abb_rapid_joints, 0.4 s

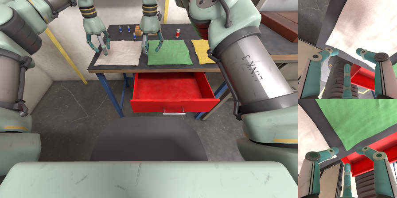R joints 114 -8 -130 35 -77 107 -30, 626 -16 888, 0 0 -100, -87 -50 1, 52, tips 0 -34 146, 29 17 147, -30 17 147. L joints 105 25 -97 52 -120 121 -44, 639 235 881, 0 -1 -100, 87 -50 0, 51, tips 0 34 147, 29 -17 147, -29 -17 147. Torso joints 163. Base. Head 0 55. Camera 102 -12 1188, 57 1 -82, 0 -100 -1
T_ROB_R: MoveAbsJ [114.0,-8.1,-129.8,35.4,-76.6,107.0,-30.2], vmax, fine, tool0;
T_ROB_R: g_MoveTo 51.9;
T_ROB_R: Set_thumb [0.0,-34.0,146.3];
T_ROB_R: Set_index [29.4,16.6,146.6];
T_ROB_R: Set_middle [-29.5,17.1,146.7];
T_ROB_L: MoveAbsJ [105.0,25.2,-96.6,51.9,-119.7,120.6,-44.3], vmax, fine, tool0;
T_ROB_L: g_MoveTo 51.5;
T_ROB_L: Set_thumb [0.0,34.1,146.7];
T_ROB_L: Set_index [29.0,-16.9,146.5];
T_ROB_L: Set_middle [-29.0,-16.9,146.5];
Set_torso [162.8];
Set_base [0.0,0.0,0.0];
Set_head [-0.1,55.1];

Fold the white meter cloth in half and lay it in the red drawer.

T_ROB_R: MoveAbsJ [115.8,-5.9,-128.7,40.1,-76.2,104.8,-27.6], vmax, fine, tool0;
T_ROB_R: Set_thumb [0.0,-34.1,146.2];
T_ROB_R: Set_index [29.5,16.5,146.5];
T_ROB_R: Set_middle [-29.6,17.2,146.6];
T_ROB_L: MoveAbsJ [105.9,25.9,-96.3,55.2,-120.1,121.0,-42.0], vmax, fine, tool0;
T_ROB_L: g_MoveTo 51.7;
T_ROB_L: Set_thumb [0.0,33.8,146.2];
T_ROB_L: Set_index [29.3,-17.0,146.6];
T_ROB_L: Set_middle [-29.3,-17.0,146.6];
Set_base [78.4,52.3,0.2];
